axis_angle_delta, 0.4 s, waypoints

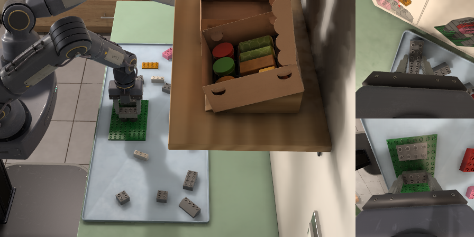R 433 2 54, 0 0 -100, 100 1 0, 62. L 652 369 26, 0 0 -100, 34 -94 0, 35. Base. Camera 646 -1363 1449, -2 69 -72, 100 2 -1

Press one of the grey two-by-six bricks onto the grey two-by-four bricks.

right position: 0.0 0.0 -1.2; rotation: -0.12 0.94 -0.32 0.1; gripper: 5.2
left position: 0.0 0.0 -0.1; gripper: 0.0
base: 0.0 0.0 0.0
